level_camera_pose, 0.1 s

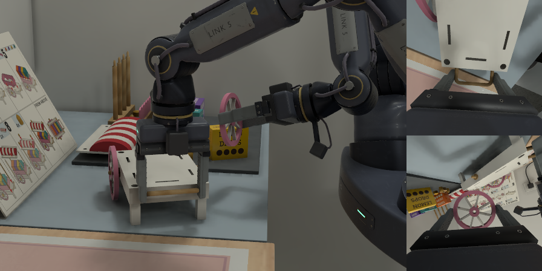R 68 299 1153, -89 32 32, -41 -29 -86, 98. L -43 379 985, 0 100 0, 97 0 24, 87. Base. Camera 444, 1 28 96, 100 -2 0
R517575538411532532459471414098 L489595496500600500597500524087 B500500500

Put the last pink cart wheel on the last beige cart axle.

R516581534407527526468479408089 L484595496500600500600500508077
